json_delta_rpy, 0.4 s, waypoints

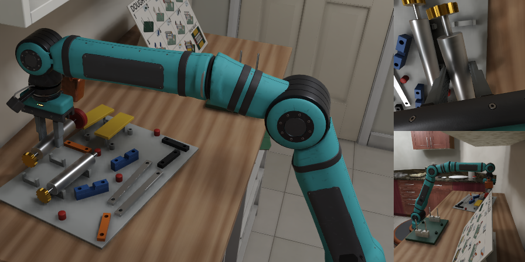R 844 206 104, 0 1 -100, 99 15 0, 33. Camera 91 934 807, 38 -74 -55, -87 -49 6

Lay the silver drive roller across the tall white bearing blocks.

{"arm": {"position": {"x": -31.2, "y": -93.8, "z": 42.4}, "rotation": {"roll": -0.5, "pitch": 0.2, "yaw": 28.2}, "grip": 0.00}}
